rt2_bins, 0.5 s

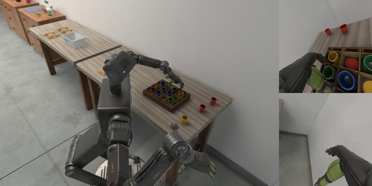R 348 -430 292, 0 0 -100, 100 0 0, 96, tips 15 -12 123, 21 106 124, 4 106 125, -13 107 122, -28 104 102. L 454 413 72, -1 -1 -100, -100 7 1, 79, tips 16 -1 124, 24 -93 125, 6 -97 124, -10 -42 61, -21 -39 55. Base. Camera 111 -837 1012, 3 79 -62, 100 -5 0

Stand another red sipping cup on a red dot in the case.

0 128 128 128 128 128 128 0 128 128 128 128 128 128 128 128 128 128 128 128 128 128 128 165 83 156 128 128 128 48 128 128 128 128 131 128 128 134 129 128 129 130 128 127 130 128 128 128
